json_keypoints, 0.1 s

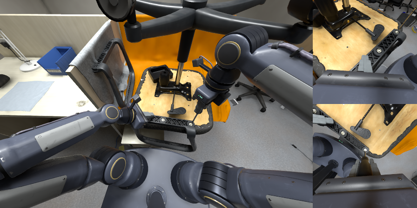R 282 -124 241, 0 0 -100, 68 -73 0, 29. L 295 77 110, 48 -57 -67, -77 -64 0, 0. Base. Head 9 54. Camera 42 11 571, 57 9 -81, 15 -99 0
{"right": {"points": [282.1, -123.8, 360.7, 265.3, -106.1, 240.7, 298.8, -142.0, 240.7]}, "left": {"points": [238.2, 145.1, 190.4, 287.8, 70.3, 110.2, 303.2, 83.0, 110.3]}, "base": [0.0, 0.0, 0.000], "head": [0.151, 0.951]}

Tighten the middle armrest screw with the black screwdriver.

{"right": {"points": [282.2, -123.8, 361.1, 275.3, -116.7, 241.1, 289.0, -131.3, 241.1]}, "left": {"points": [237.8, 144.8, 188.4, 287.1, 70.1, 107.9, 302.6, 82.9, 107.9]}, "base": [0.2, 0.0, 0.000], "head": [0.149, 0.951]}
